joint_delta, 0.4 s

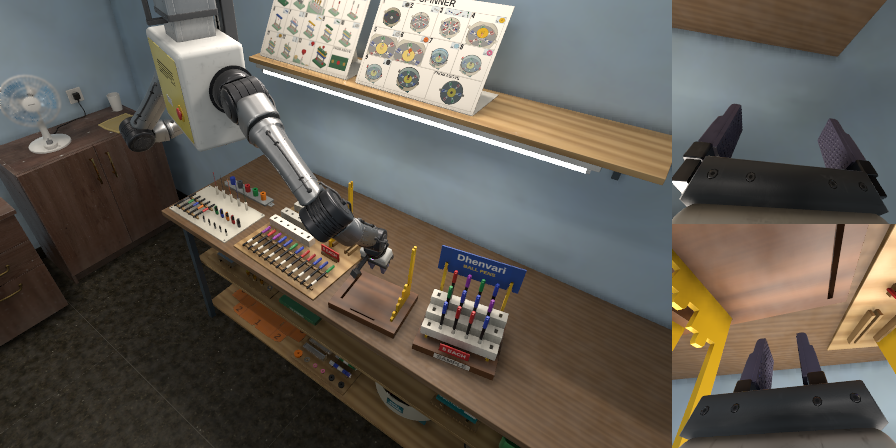R joints 6 65 -54 90 51 -28 8, 343 -459 138, 31 13 -94, -38 92 0, 32. L joints -42 17 19 133 12 -50 18, 271 409 304, 69 19 -70, -27 96 0, 94. Torso joints 656. Base. Camera -344 -1259 1171, 42 65 -63, 84 -55 -1

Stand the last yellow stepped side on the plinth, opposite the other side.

R477407550590308361670500 L500500500500501500500500 B500500500
